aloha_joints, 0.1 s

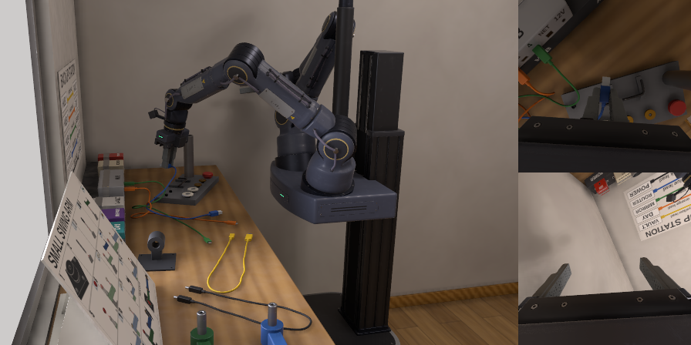R joints 63 -44 -36 146 66 71 74, 210 -376 319, 98 -16 -14, 20 92 34, 110. L joints -22 58 22 77 -41 52 13, 517 -123 102, 17 -19 -97, -72 -69 1, 14. Torso joints 430. Base. Camera 646 1603 548, -24 -93 -27, -97 24 1
[-0.393, 1.007, 0.377, 1.336, -0.715, 0.906, 0.228, 0.13, 1.096, -0.759, -0.622, 2.545, 1.159, 1.232, 1.292, 1.00, 0.430, 0.000, 0.000, 0.000]

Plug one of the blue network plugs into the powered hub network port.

[-0.457, 1.033, 0.288, 1.230, -0.688, 0.950, 0.444, 0.07, 1.096, -0.758, -0.623, 2.545, 1.159, 1.233, 1.292, 1.00, 0.430, 0.000, 0.000, 0.000]
